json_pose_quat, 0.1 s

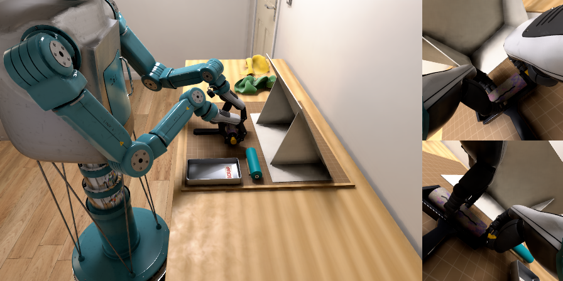R 500 12 41, 21 -1 -98, 98 -2 21, 13, tips 16 33 124, 21 60 125, 4 61 125. L 504 106 44, -14 -7 -99, -99 2 14, 33, tips 15 -21 125, 21 -69 125, 4 -70 125. Camera 368 -809 638, 5 81 -59, 100 -6 0
{"right": {"position": [0.500, 0.012, 0.041], "rotation": [0.075, 0.712, 0.694, 0.073], "gripper": 0.013, "thumb": [0.016, 0.033, 0.124], "index": [0.021, 0.060, 0.125], "middle": [0.004, 0.061, 0.125]}, "left": {"position": [0.504, 0.106, 0.044], "rotation": [0.074, 0.699, -0.711, -0.026], "gripper": 0.033, "thumb": [0.015, -0.021, 0.125], "index": [0.021, -0.069, 0.125], "middle": [0.004, -0.070, 0.125]}}

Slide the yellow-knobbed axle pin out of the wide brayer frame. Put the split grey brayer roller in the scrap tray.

{"right": {"position": [0.500, 0.012, 0.039], "gripper": 0.000, "thumb": [0.018, 0.060, 0.113], "index": [0.020, 0.043, 0.118], "middle": [0.004, 0.051, 0.120]}, "left": {"position": [0.505, 0.106, 0.044], "rotation": [0.074, 0.699, -0.711, -0.025], "gripper": 0.017, "thumb": [0.014, -0.021, 0.125], "index": [0.021, -0.066, 0.125], "middle": [0.004, -0.065, 0.125]}}
